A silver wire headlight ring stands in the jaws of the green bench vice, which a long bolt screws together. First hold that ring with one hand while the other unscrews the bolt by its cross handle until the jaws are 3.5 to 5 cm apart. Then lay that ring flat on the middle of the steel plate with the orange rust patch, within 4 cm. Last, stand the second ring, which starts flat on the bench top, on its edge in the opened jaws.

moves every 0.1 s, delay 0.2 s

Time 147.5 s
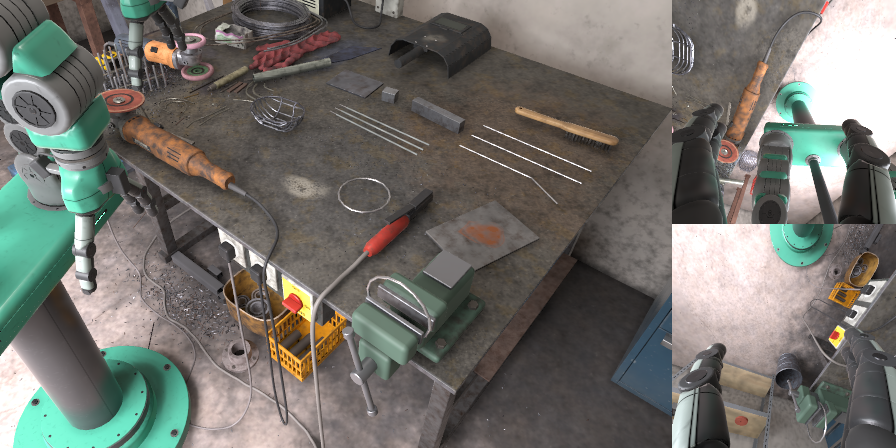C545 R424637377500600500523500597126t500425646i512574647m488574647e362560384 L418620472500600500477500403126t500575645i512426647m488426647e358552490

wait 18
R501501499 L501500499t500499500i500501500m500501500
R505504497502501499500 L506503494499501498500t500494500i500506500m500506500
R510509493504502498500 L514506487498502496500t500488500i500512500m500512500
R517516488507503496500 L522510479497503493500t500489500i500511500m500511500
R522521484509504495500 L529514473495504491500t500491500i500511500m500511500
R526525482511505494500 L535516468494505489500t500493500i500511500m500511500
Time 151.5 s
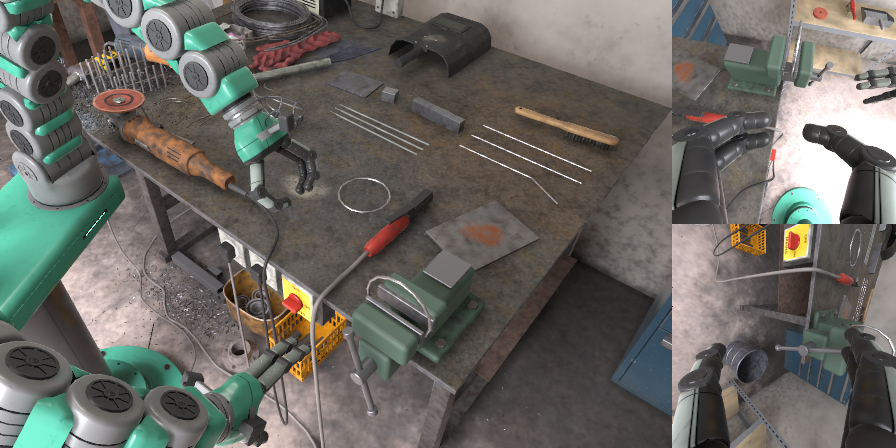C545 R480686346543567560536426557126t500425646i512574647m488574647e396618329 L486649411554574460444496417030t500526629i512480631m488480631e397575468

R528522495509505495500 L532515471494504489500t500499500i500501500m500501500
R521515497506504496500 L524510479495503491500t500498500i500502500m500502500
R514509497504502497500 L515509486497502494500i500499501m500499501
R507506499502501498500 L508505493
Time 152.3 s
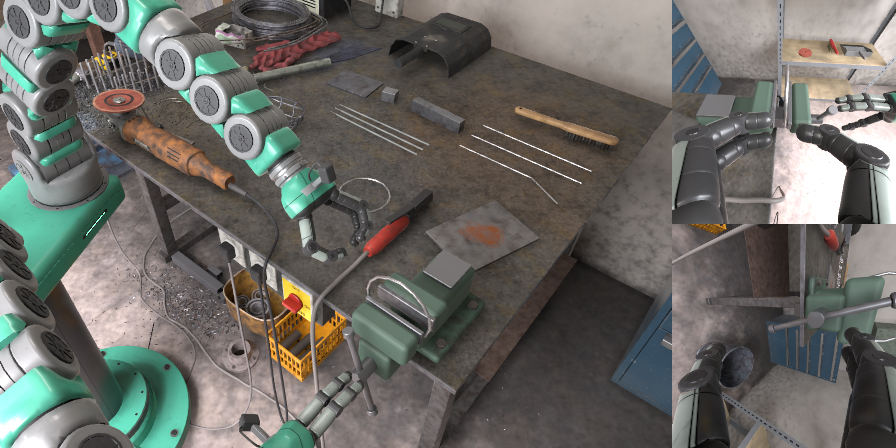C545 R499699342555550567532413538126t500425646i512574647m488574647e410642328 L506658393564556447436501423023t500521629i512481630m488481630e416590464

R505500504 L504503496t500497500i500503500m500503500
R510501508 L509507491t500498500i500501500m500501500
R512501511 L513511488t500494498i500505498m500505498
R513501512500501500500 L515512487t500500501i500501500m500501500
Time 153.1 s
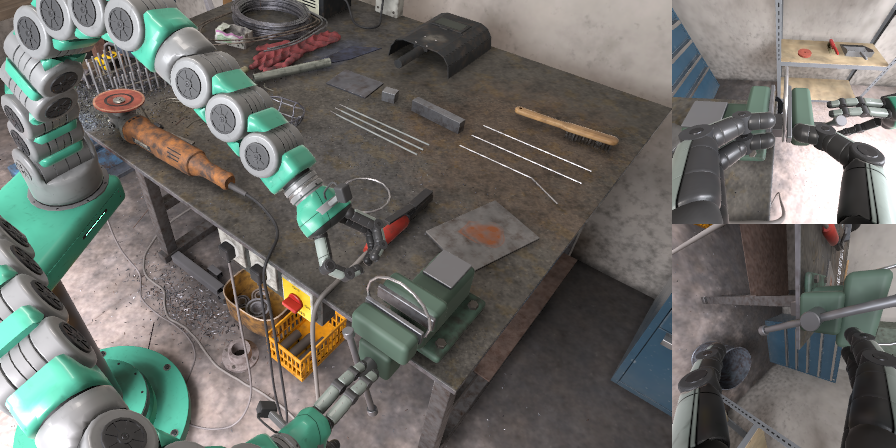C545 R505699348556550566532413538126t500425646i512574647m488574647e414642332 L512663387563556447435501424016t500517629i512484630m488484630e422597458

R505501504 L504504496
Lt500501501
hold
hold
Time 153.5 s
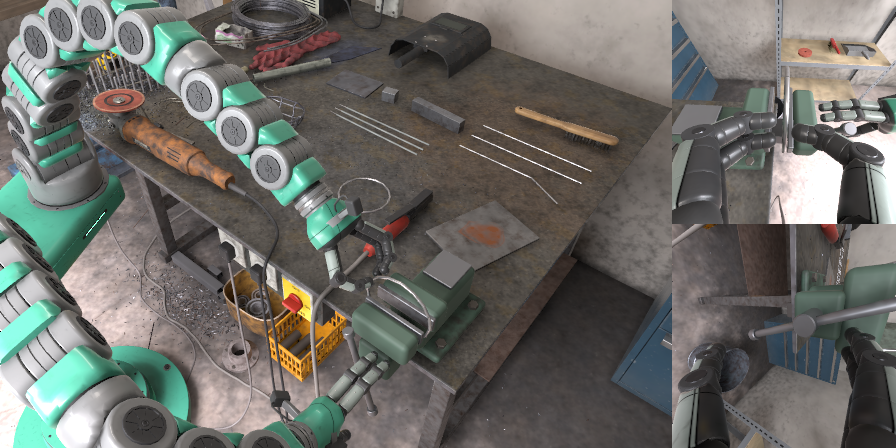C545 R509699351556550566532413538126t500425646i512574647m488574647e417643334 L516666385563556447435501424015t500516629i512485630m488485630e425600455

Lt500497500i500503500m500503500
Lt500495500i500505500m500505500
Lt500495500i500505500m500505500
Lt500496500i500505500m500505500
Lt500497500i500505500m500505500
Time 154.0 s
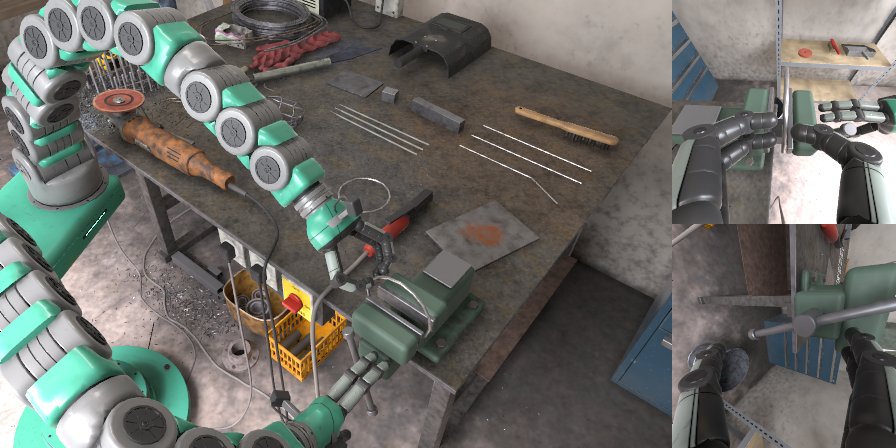C545 R509699351556550566532413538126t500425646i512574647m488574647e417643334 L516666384563556447435501424011t500514629i512487631m488487631e425600455

Lt500497500i500505500m500505500
Lt500501500i500503500m500503500
Lt500495496i500504497m500504497
Lt500489492i500508494m500508494
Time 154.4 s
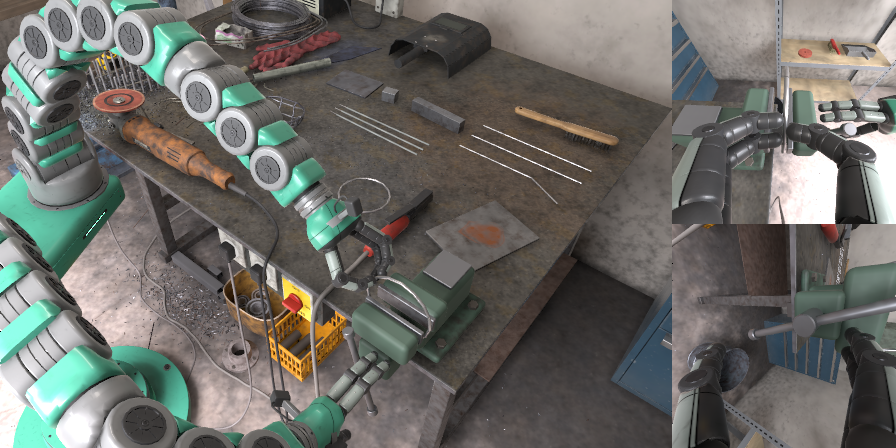C545 R509699351556550566532413538126t500425646i512574647m488574647e417643334 L516666384563556447435501424002t500511630i512492631m488492631e425600455

Lt500485489i500511492m500511492
hold
Lt500487492i500512493m500512493
hold
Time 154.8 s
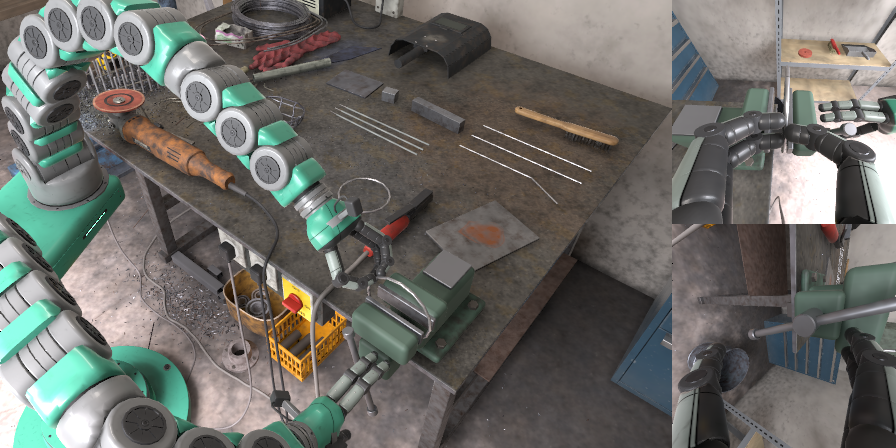C545 R509699351556550566532413538126t500425646i512574647m488574647e417643334 L516666384563556447435501424000t500508628i512493630m488493630e425600455

hold
Li500512492
R499500501 L501500500
R495498505
R489497510 L500499500
R481500516 L500498500
R476505519 L500498500
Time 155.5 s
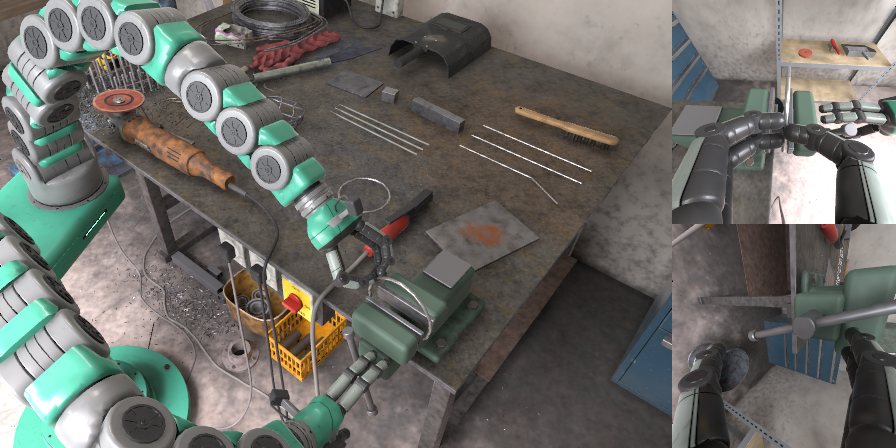C545 R508699352556550566532413538126t500425646i512574647m488574647e416642334 L516666385563556447435501424000t500508628i512493630m488493630e425600455

R475518521
R479527518
R488535509i500497501
R497539501
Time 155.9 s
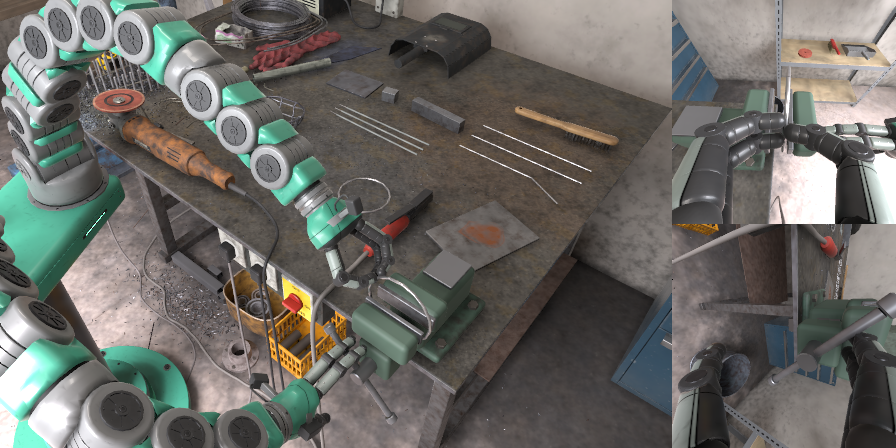C545 R499702360557550566533413538126t500425646i512576646m488574647e408636333 L516666384563556447435501424000t500508628i512493630m488493630e425600455

R509537490i500495502
R518533482i500496502m500492504e527532500
R526521475i500499501m500487506e530530497
R531510471i500501500m500486506e529530497
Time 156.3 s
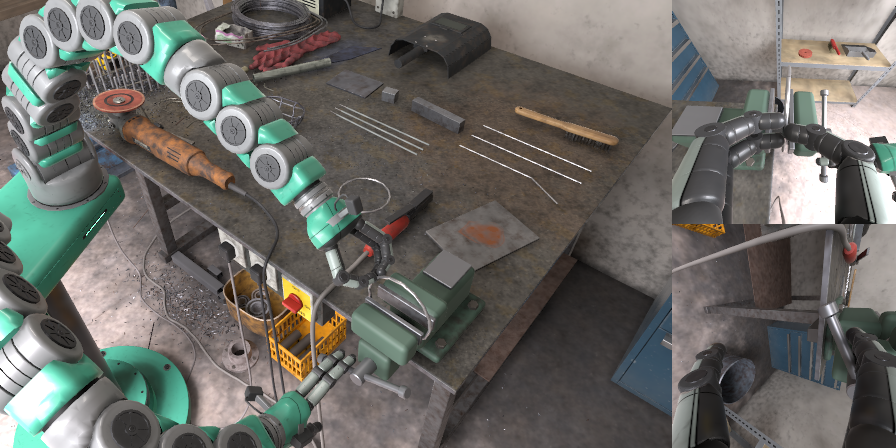C545 R497717361556549567531413538126t500425646i512574646m488584642e409646334 L516666385563556447435501424000t500508629i512493630m488493630e425600455

R530493474m500490504 L500500500
R526479478m500499500
R519467485501501500500m500504499
R510462494m500507498
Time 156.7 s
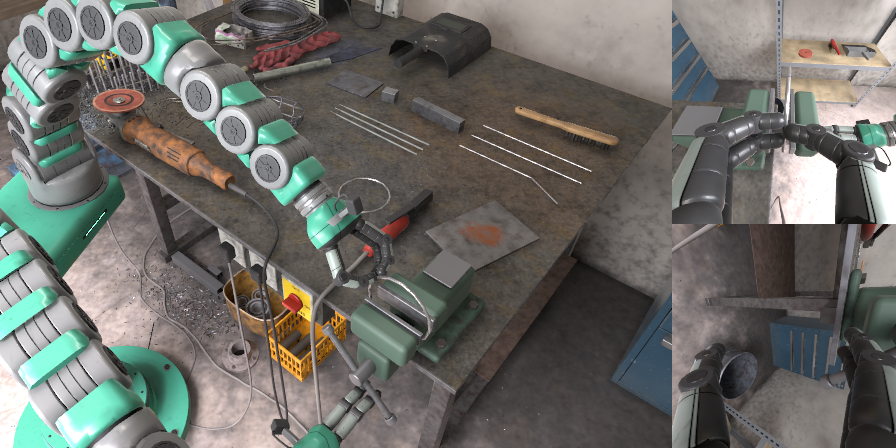C545 R508721350555550567532414539126t500425645i512574647m488568649e421658333 L516666385563556447435501424000t500508629i512493630m488493630e425600455

R499459503m500507497
R489461511i500509496m500504498
R481471518i500513495m500502499
R475482522i500514494
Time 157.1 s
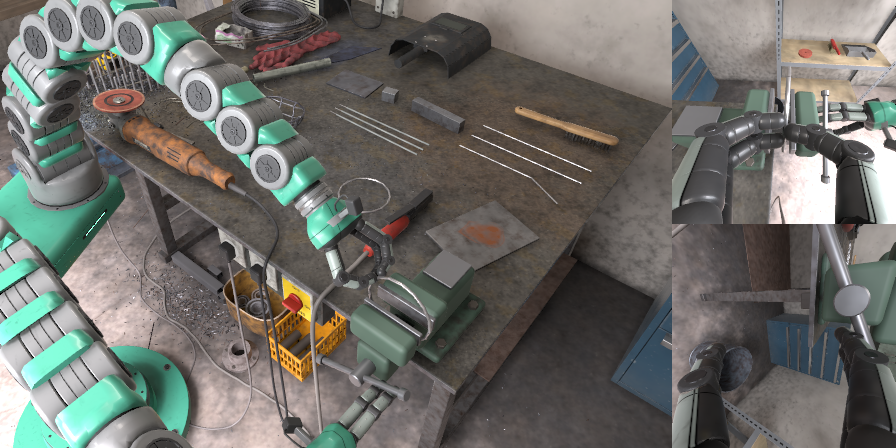C545 R512707346555550566532413538126t500425646i512564650m488572648e422653331 L516666385563556447435501424000t500508629i512493630m488493630e425600455

R472495523i500511495
R472507524
R475521520
R481532515i500498501
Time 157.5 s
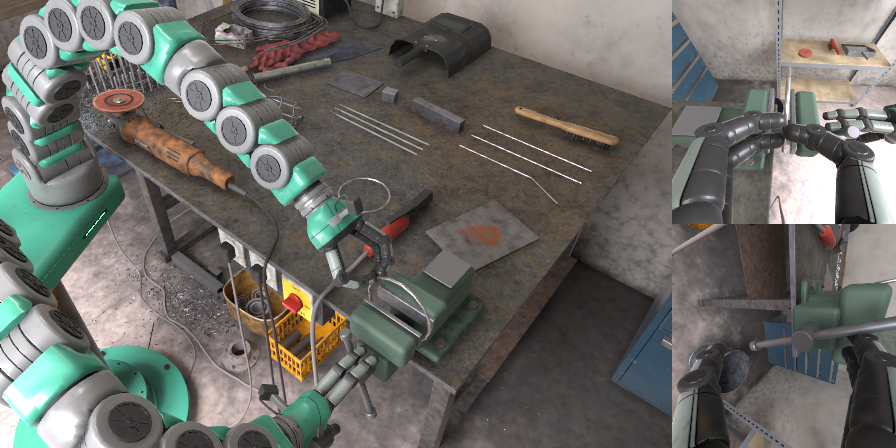C545 R503699355556549566533413537126t500425646i512578645m488574647e411637332 L516666384563556447435501424000t500508629i512493630m488493630e425600455

R492538506i500495503
R502539496i500493504
R513536486i500493503m500493503
R522529478i500495502m500487506e528531500
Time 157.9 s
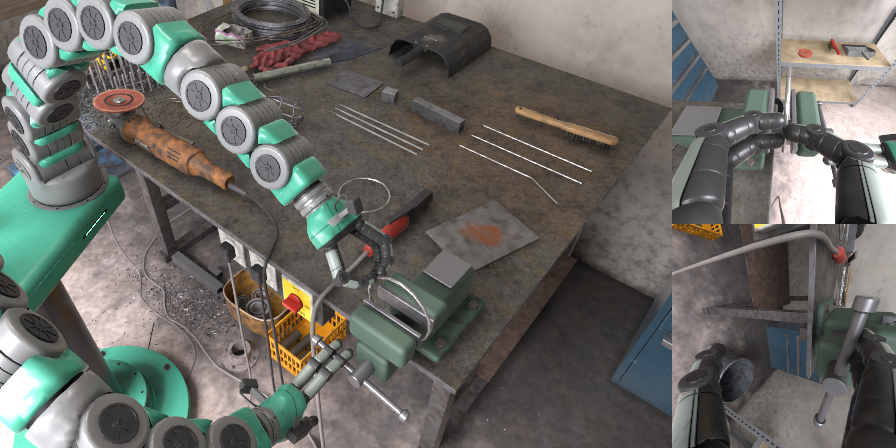C545 R495711361556549567532413537126t500425645i512581643m488580644e406640332 L516666384563556447435501424000t500508629i512493630m488493630e425600455

R529517473m500485507e529526496
R532503471m500485506
R528487476m500494502
R523474481m500501499
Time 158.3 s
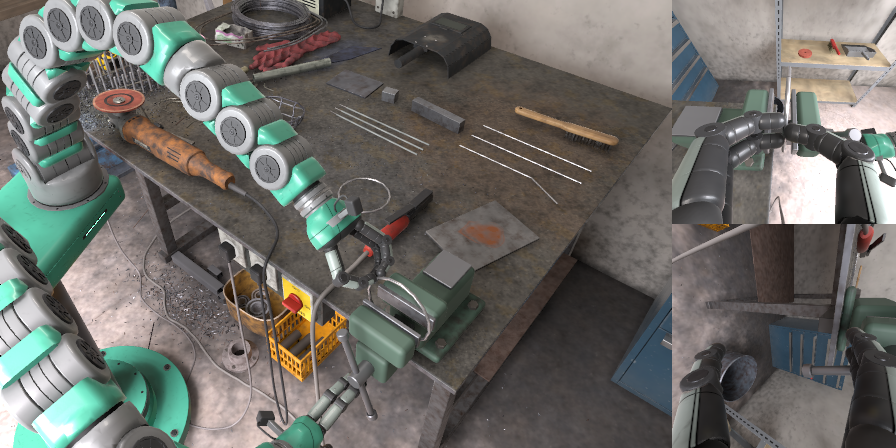C545 R503722354555550567531413539126t500425645i512575646m488575646e417653332 L516666384563556447435501424000t500508629i512493630m488493630e425600455

R515464488m500506498
R505460497m500508498
R494460506i500507497m500506498 Li500513491m500512492
R485464515i500512496
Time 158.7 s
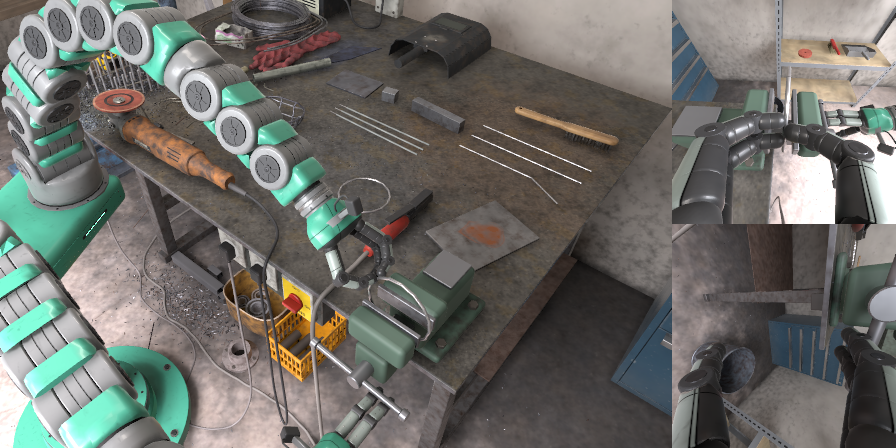C545 R512713345555550567532414539126t500425646i512568649m488568648e423657330 L516666384563556447435501424000t500508629i512493630m488493630e425600455

R476475522i500514495
R470488525i500512495
R470504525i500508496
R473517523
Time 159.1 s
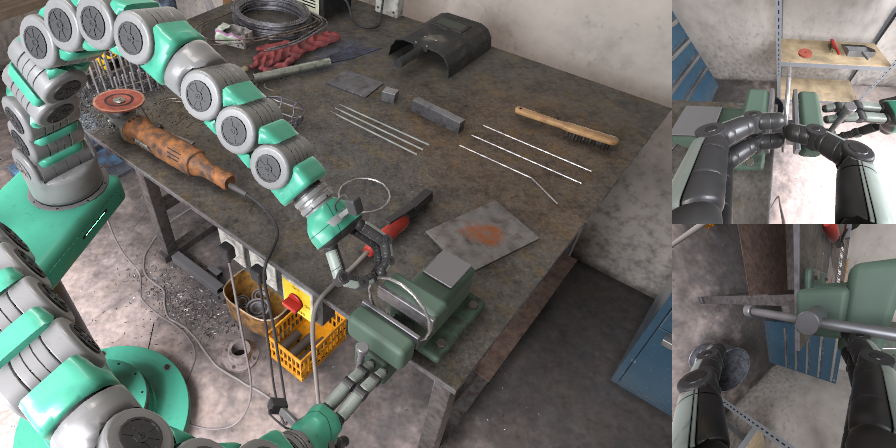C545 R506700350556550566533413538126t500425646i512572647m488574647e415640331 L516666385563556447435501424000t500508629i512493630m488493630e425600455

R480529516
R488537509i500497502
R499539499i500494503
R510538490i500492504
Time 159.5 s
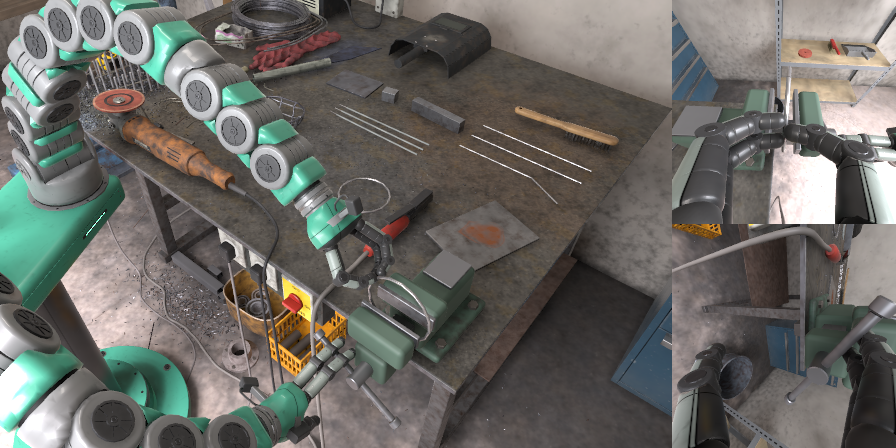C545 R495706360556549566532413537126t500425645i512583642m488574646e406636330 L516666384563556447435501424000t500508629i512493630m488493630e425600455

R518532482m500490505
R523521478i500496502m500484508
R522512480i500498501m500485507
R517504485m500490504
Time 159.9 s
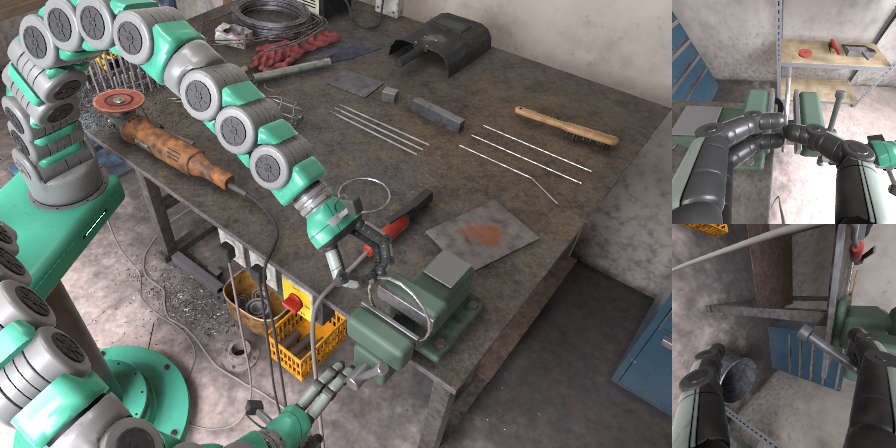C545 R498720357555549567531413538126t500425645i512576646m488583642e412649331 L516666384563556447435501424000t500508629i512493630m488493630e425600455

R511498491
Rm500499500
Rm500503499 Lt500488492m500513491
R501499499m500505498
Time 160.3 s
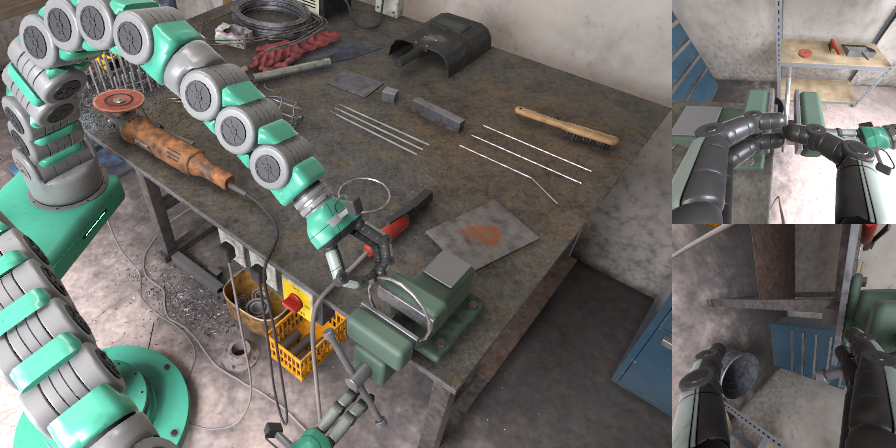C545 R504723351555550567532413539126t500425646i512574647m488566650e418657332 L516666384563556447435501424000t500508629i512493630m488493630e425600455

Rt500501500i500499500m500506497 L500499500
R497499495t500507500i500493500m500501497 L500493500
R491499489t500512500i500488500m500495497 L500484500
R484495483500502502500t500511500i500489500m500493498 L500474500
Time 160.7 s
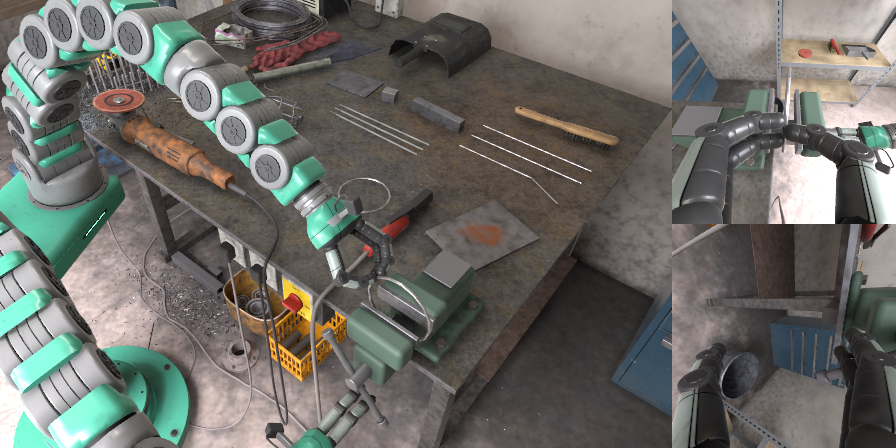C545 R505723351556550567532413538126t500425646i512574647m488566649e418657332 L516666384563556447435501424000t500508629i512493630m488494630e425600455

R480489480499503503500t500509499i500490499m500491499 L501466500
R482481485498505506500t500507500i500489500m500489500 L502463503499499501500
R488473494498508509500t500506500i500489500m500488500 L504464507498497502500
R491467501497510510500t500506500i500488500m500488500 L510468513496495502500
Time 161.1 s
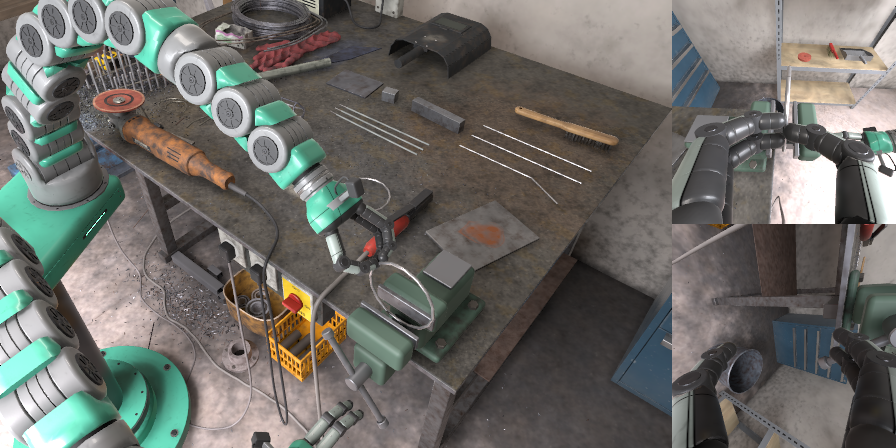C545 R500721345556551565534414538106t500437646i512561647m488560647e413653328 L516657384564556447435501424000t500508629i512493630m488494630e423595455

R491462502497511511500t500507500i500489497m500489495 L518482524493491503500
R492459502497511513500t500508500i500489492m500488490 L526496535490487504500
R492460502497511513500t500508500i500487485m500487485 L530508540489486505500
R491459502496512513500t500509496i500489487m500489489 L530515541489486505500
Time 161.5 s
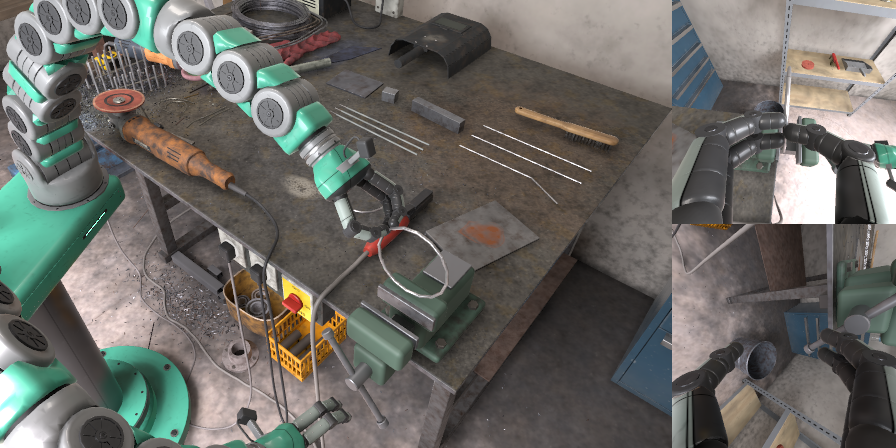C545 R494707343557561554551422535081t500446646i512545646m488544646e404633327 L520643391565555449442494419000t500508629i512493630m488494630e422590458

R491459502496512513500t500509492i500490492m500490494 L530520541489485505500
R491459502497512513500t500509489i500490497m500491498 L530521541489485506500
R492459503497512513500t500511487i500489499m500489499 L530521541490486505500
R492460503497512513500t500510491i500489500m500494499 L530521540490486505500
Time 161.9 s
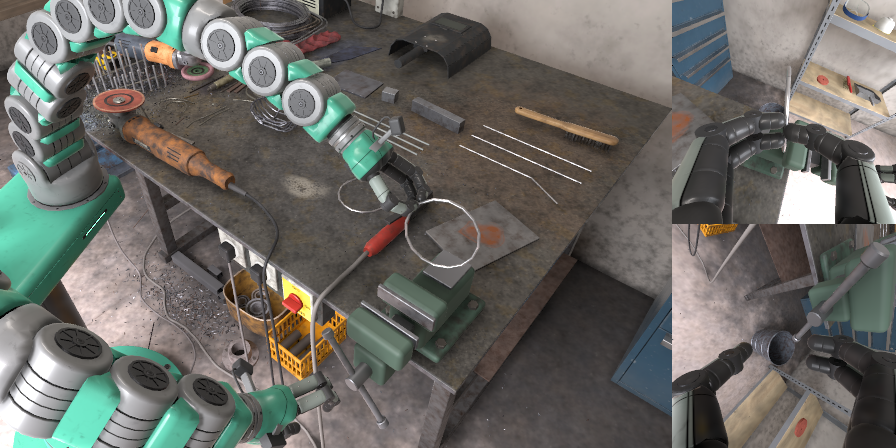C545 R490690343553575540571435528054t500458642i512530631m488529631e400610334 L533648408572553454461476411000t500508629i512493630m488494630e428594466

R493461503497512513500t500508496i500495500m500495500 L528523539490486505500
R494460502497512513500t500506499i500496500m500496500 L528525538490486505500
R493464503497510512500t500506500 L528527538489486505500
R494470503497509510500t500508500 L527529536489486505500
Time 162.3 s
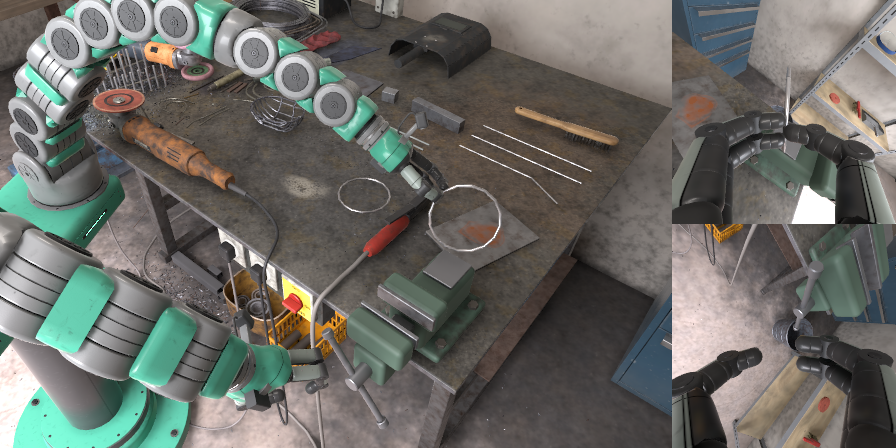C545 R487676344546584529584448518032t500470630i512519631m488520630e399594345 L544656424575553460480461410000t500508629i512493630m488494630e437601473

R496477502498507507500 L526529536490486505500e519526511
R498487501499504505500t500505500 L525531534491486505500
R500494500t500500499 L523531530491487504500
Rt500502498i500497499m500497499 L520525527492489503500
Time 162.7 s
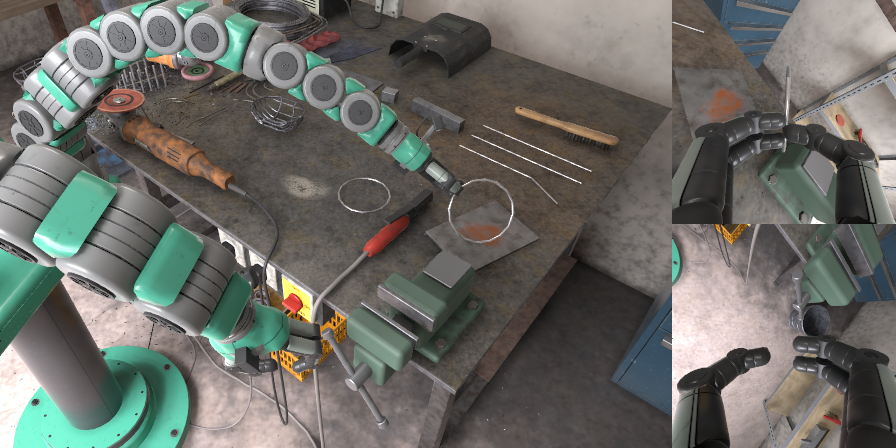C545 R484660344535592517593464505020t500479630i512516630m488516631e400587353 L558670442579553469504445417000t500508629i512493630m488494630e445611479

Rt500502500i500499500m500499500 L515518520494492502500
Rt500502500i500499500m500499500 L509513513497494502500
Rt500502501i500501501m500501501 L504505505
Rm500501500
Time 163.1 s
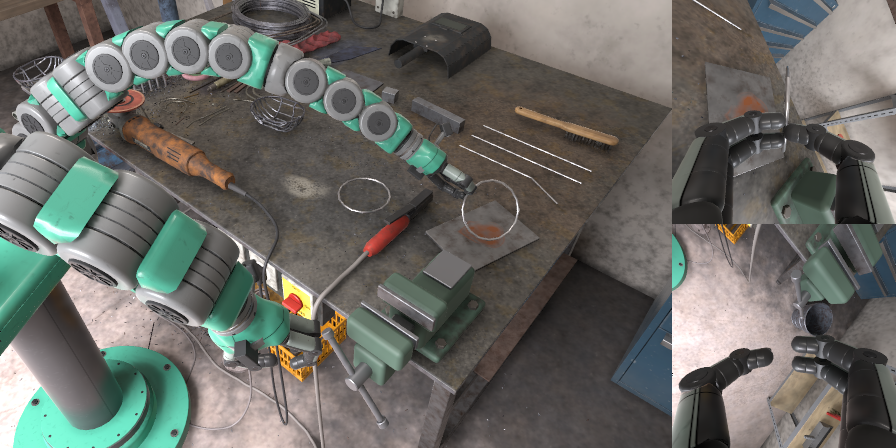C545 R483659344533593517594466504016t500481629i512515630m488515630e401587354 L566681454580554475520436425000t500508629i512493630m488494630e452621482

R500500500i500501500m500501500
hold
L499500500499500500500
L500502500496498501500
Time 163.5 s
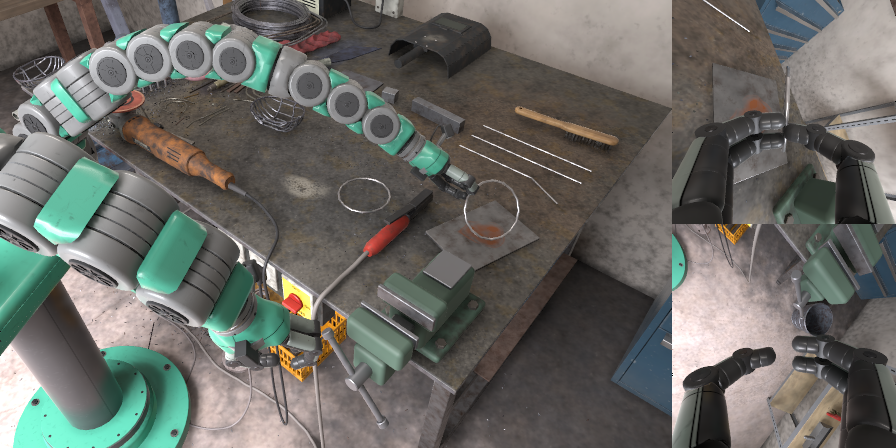C545 R484659344533593517594466504015t500483629i512516631m488516630e401587354 L567682455580555476522436426000t500508629i512493630m488494630e453622481

L501504499493496502500
L502507499490493503500
L502508499488491503500
L502509499486490504500
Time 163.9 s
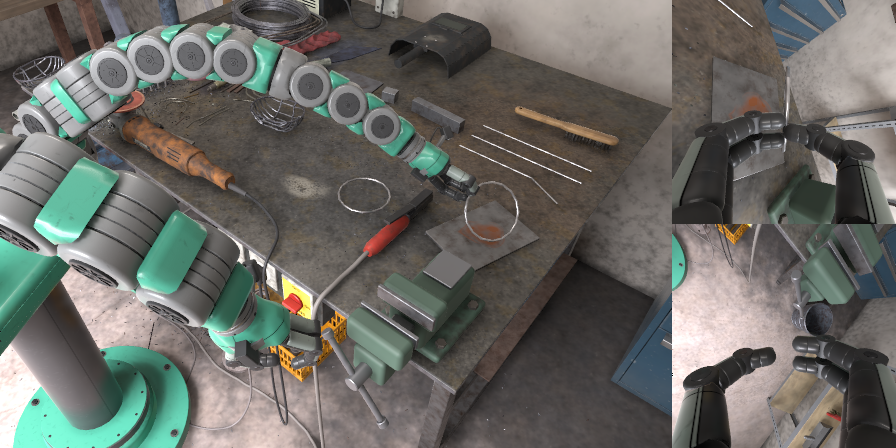C545 R484659344533593517594466504015t500483629i512516631m488516631e401587354 L567684455580555476527431432000t500508629i512493630m488494630e453622482

L502510499485490504500
L503511499485490504500
L503511499485490505500
L502510499484489505500
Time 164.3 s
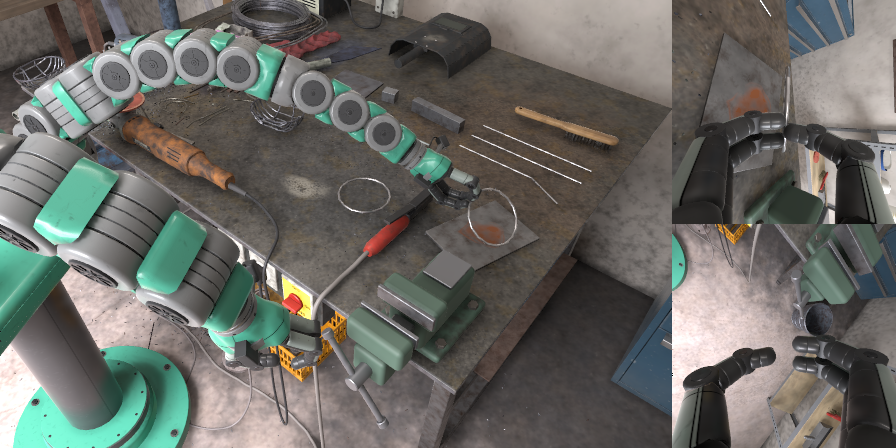C545 R483659344533593517594466504015t500483629i512516631m488516631e401587354 L568687455581554476539421453000t500508629i512493630m488494630e454625481

L502510499485490505500t500488493i500513490
L501510499489492505500
L500510500493494505500
L498509500497497506500
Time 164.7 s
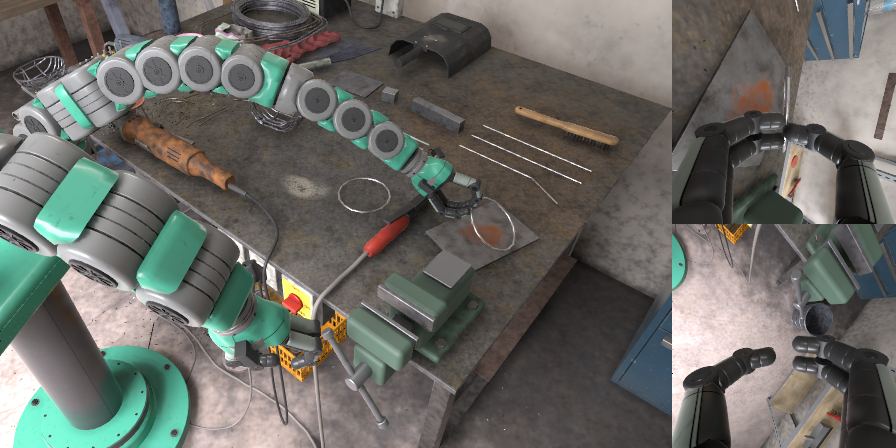C545 R484659344533593517594466504015t500483629i512516631m488516631e401587354 L569692454580555476551417478000t500508629i512493630m488494630e456629480

L497509500500499507500
L497509501502500508500
L497509501503500508500
L497509501503500507500
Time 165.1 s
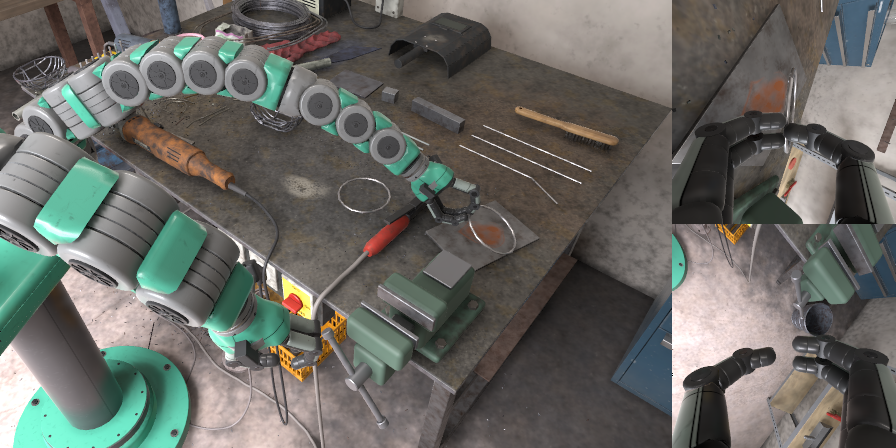C545 R483659344533593517594466504015t500483629i512516631m488516631e401587354 L568697454575561477559421483000t500509629i512494630m488494630e458629479

L497511502502500507500
L496511502502500508500
L496510501502500508500
L497508501502500507500
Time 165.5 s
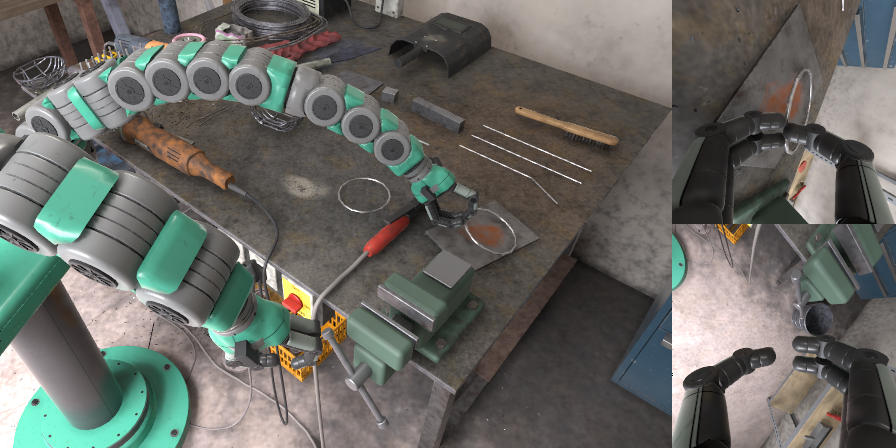C545 R484659344533593517594466504015t500483629i512516631m488516631e401587354 L567701455568570480567429480000t500508629i512494630m488495630e460630478

L498507501502500505500
L499503500
hold
hold
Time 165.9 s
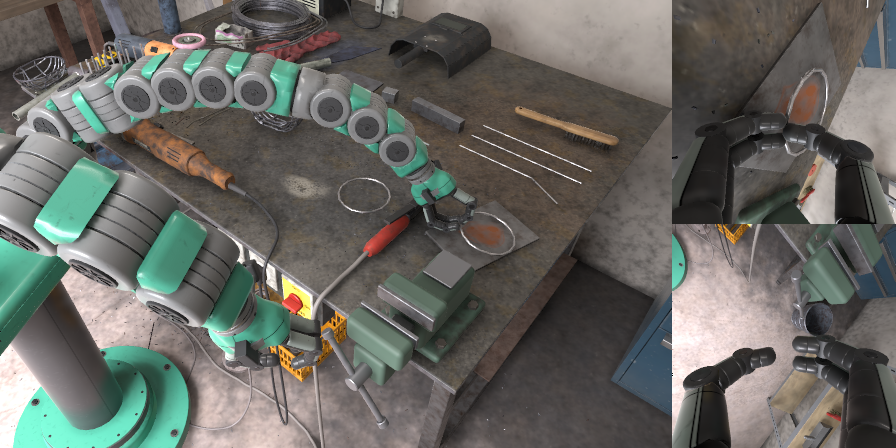C545 R484659344533593517594466504015t500483629i512516631m488516631e401587354 L565705456562576482573435478000t500508629i512494630m488495630e462633477

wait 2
L500501500t500490494i500512492m500510492
Lt500495498i500506497m500505497
Lt500501500i500499500m500499500
L500500499
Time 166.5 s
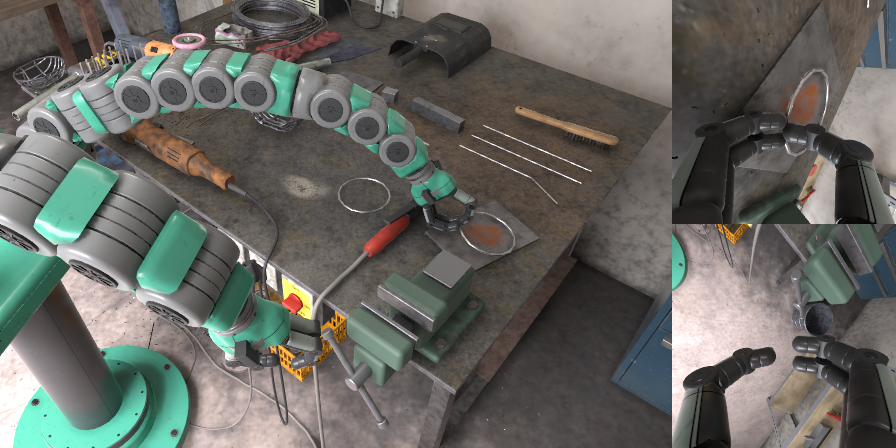C545 R484659344533593517594466504015t500483629i512516631m488516631e401587354 L565705455562576482573435478000t500508629i512494630m488495630e462633476

Lt500502500i500498500m500498500
Lt500502500i500497500m500497500
Lt500504500i500496500m500496500
Lt500505500i500494500m500493500
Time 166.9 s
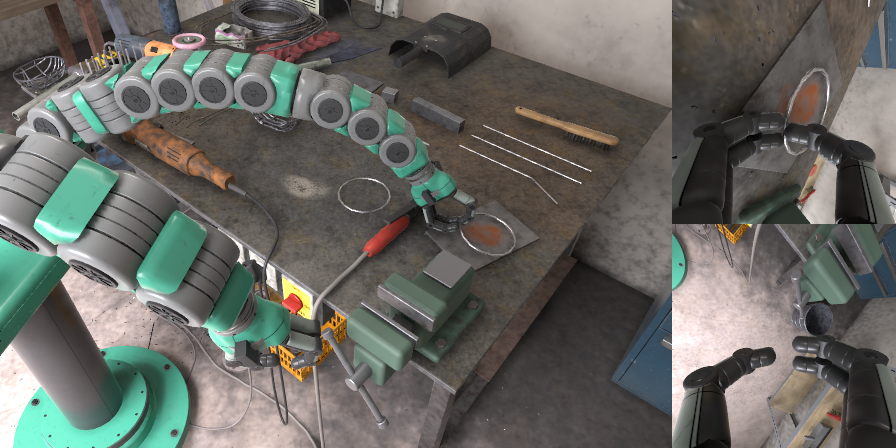C545 R483659344533593517594466504015t500483629i512516631m488516631e401587354 L565705455562576482573435478000t500510629i512493630m488493630e462633476

hold
Lt500503500
R500500501 Li500498501
R502501508 L495495502m500498501
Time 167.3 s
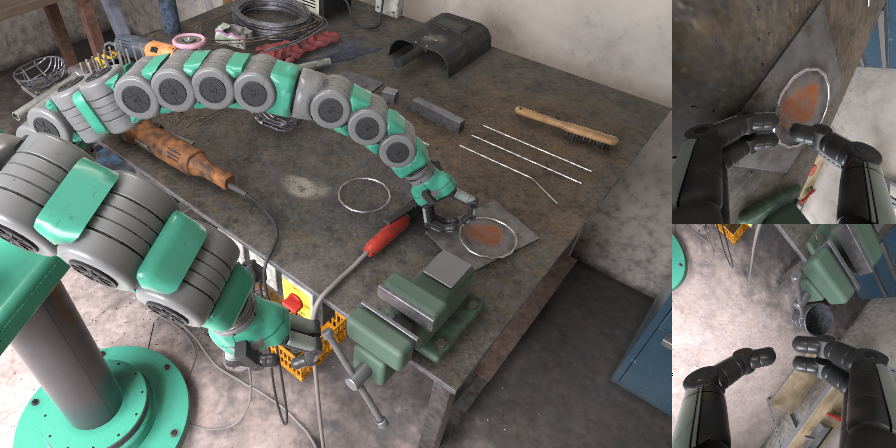C545 R483659344533593517594466504015t500483629i512516631m488516631e401587354 L565705455562576482573435478010t500514629i512487630m488487630e462633476

R504502517500499499500 L490487504500501500500
R507504529500498499500 L484477508503504499500
R509505539499497499500 L478472513507507499500
R510505545498497499500 L476465517509510498500
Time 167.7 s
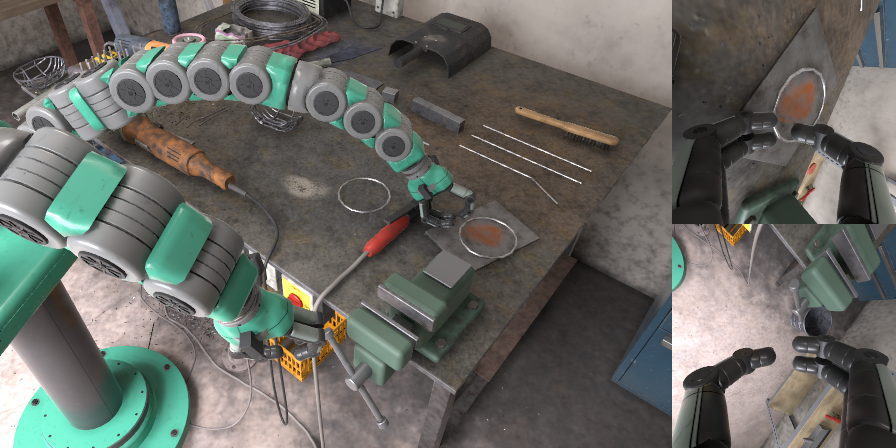C545 R485660349534593517594465505015t500483629i512516631m488516631e401587356 L563700456562576481572435477013t500516629i512486631m488485631e460629477

R511505549499497498500 L474461519511512498500
R512506551499497498500 L474460521512513498500
R511507551499497499500 L474463523512513498500
R512507551499497499500 L476463527512511498500
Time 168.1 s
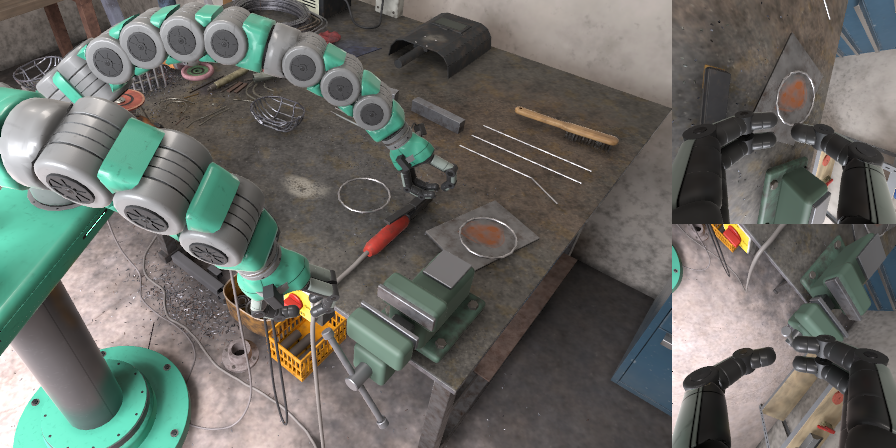C545 R489662369535592517593463510015t500483629i512516631m488516631e404586368 L552685463563576483565437458013t500516629i512486631m488485631e451613483

R512506551499496498500 L476466530512510499500
R512506550499496498500 L477467534511509499500
R512506551499497498500 L479471538510508499500
R512507551499497498500 L480473540510507500500
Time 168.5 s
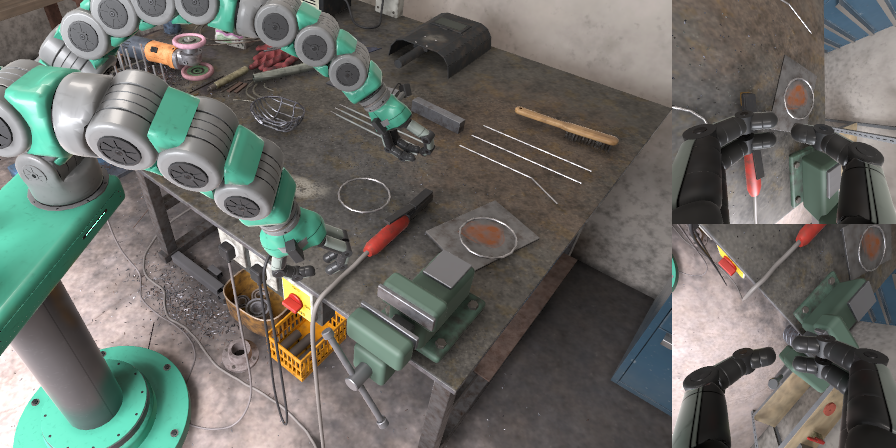C545 R494665391535592517591462516015t500483629i512516631m488516631e407587382 L541670475563576486554443438013t500516629i512486631m488485631e439598491

R511507551499497498500 L481478543509505500500
R511507550499497498500 L483480544509504500500
R512508550499496498500 L484480546508503500500
R512510550499496498500 L485481546508502500500
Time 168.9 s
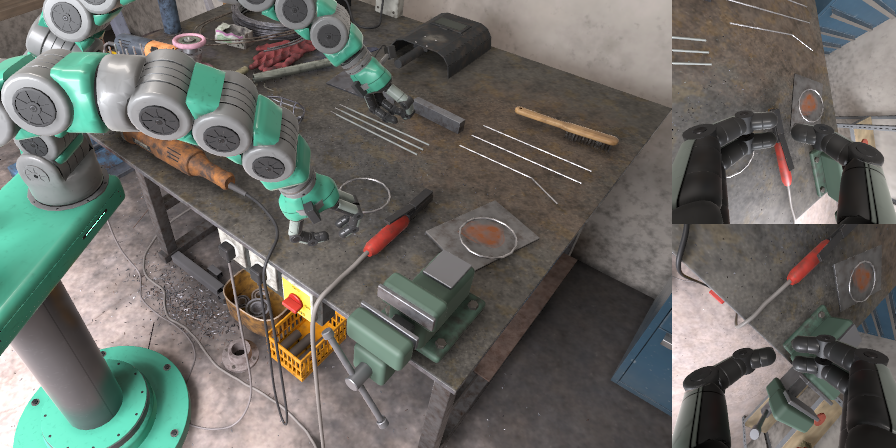C545 R499668413536592517590461520015t500483629i512516631m488516631e411591397 L532660492564576491547452426013t500516629i512486631m488485631e428589501

R512511550499497498500 L486482546508502500500
R511513550500497498500 L485481546508503500500
R511515548500497498500 L485481545508503500500
R511517548499497498500 L486483541507502500500
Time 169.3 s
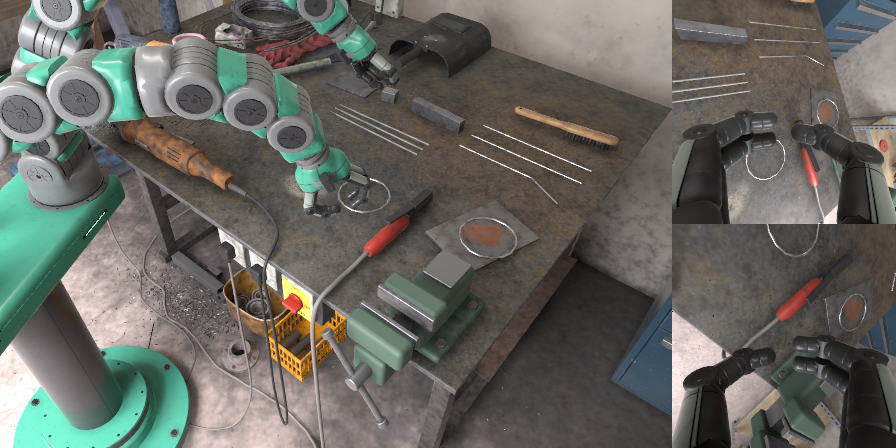C545 R504672435537591517588460526015t500483629i512516631m488516631e415597410 L525651511564577497544460419013t500516629i512486631m488485631e420583511

R512519547499497498500 L488486536507502500500
R511522547499497498500 L491489528505501500500
R511524546500497498500 L494492519503501500500
R510525544500497498500 L497496510
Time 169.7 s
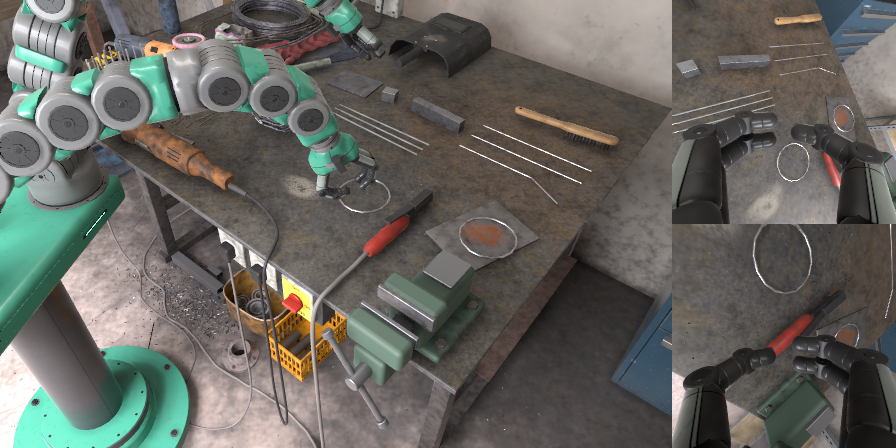C545 R508679455538591517586459530015t500483629i512516631m488516631e421607422 L519644528564576503540469414013t500516629i512486631m488485631e413579520

R510527543500497498500 L499499503501500500500
R510524541500497498500
R509522535500497498500
R507517526500498498500
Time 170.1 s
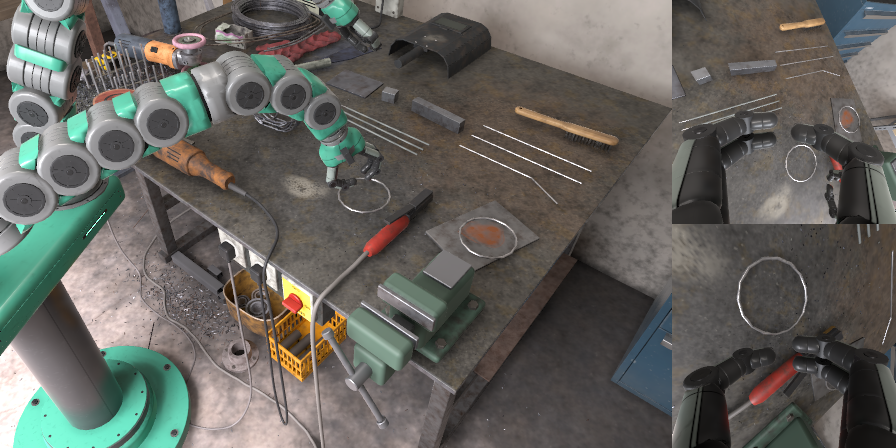C545 R512690475539591518584458534015t500483629i512516631m488516631e428622432 L518643532564576504540471413013t500516629i512486631m488485631e411578523

R506511518500499498500
R503507509
hold
hold
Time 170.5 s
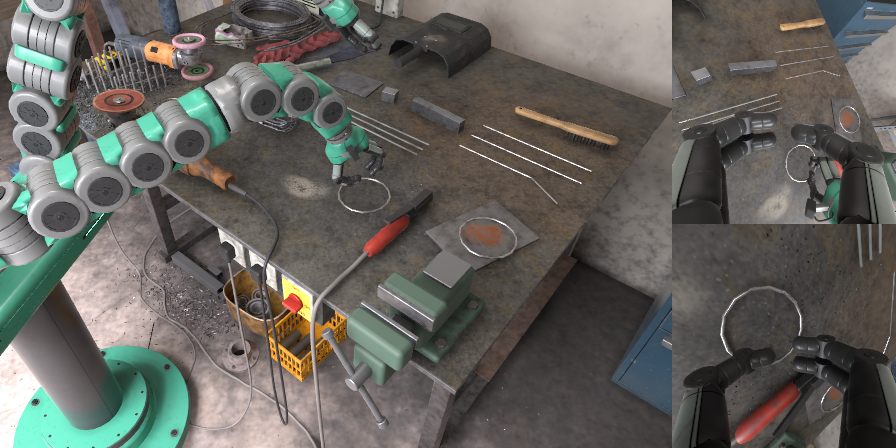C545 R515697485539590518582457537015t500483629i512516631m488516631e433635440 L518643532564576504540471413013t500516629i512486631m488485631e411578522

hold
hold
R500509501
R499518501499499500500
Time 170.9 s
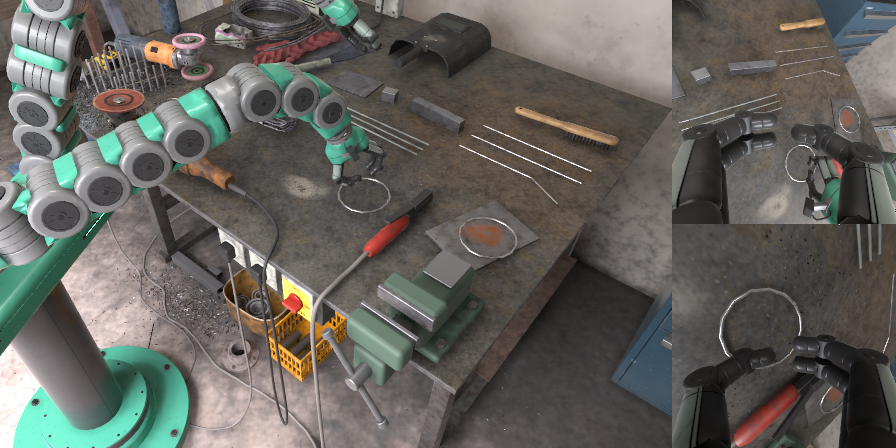C545 R515696485540590518582456536015t500483629i512516631m488516631e432636440 L518643532564576504540471413013t500516629i512486631m488485631e411578522

R499524501
R498524499500500501500
R492518497499500503500
R486509495498500505500
